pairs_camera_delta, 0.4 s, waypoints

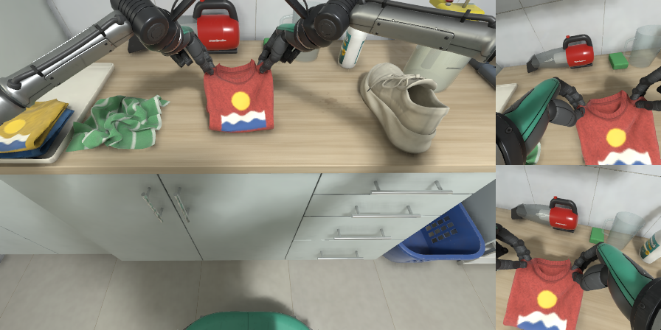R 37 -231 559, -50 48 72, 8 -81 59, 0, tips 16 43 123, 23 55 125, 7 56 124, -10 43 56, -22 42 51. L -92 -226 556, 43 42 80, 30 77 -56, 0, tips 16 -41 122, 23 -55 124, 6 -54 124, -10 -43 56, -22 -41 51. Base. Head 0 46. Camera 1294, 0 -61 -80

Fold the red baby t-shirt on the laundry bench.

R: position x=+0 y=+1 z=+18 rotation rx=-5.0 ry=-0.6 rz=-0.2 thumb thumb_x=+1 thumb_y=+14 thumb_z=-6 index index_x=-1 index_y=-8 index_z=-3 middle middle_x=-1 middle_y=-8 middle_z=-3 ring ring_x=+0 ring_y=+0 ring_z=+0 little little_x=+0 little_y=+0 little_z=+0 | L: position x=+1 y=+0 z=+19 rotation rx=-4.6 ry=+2.0 rz=+0.4 thumb thumb_x=+1 thumb_y=-13 thumb_z=-5 index index_x=-1 index_y=+7 index_z=-3 middle middle_x=+0 middle_y=+6 middle_z=-3 ring ring_x=+0 ring_y=+0 ring_z=+0 little little_x=+0 little_y=+0 little_z=+0
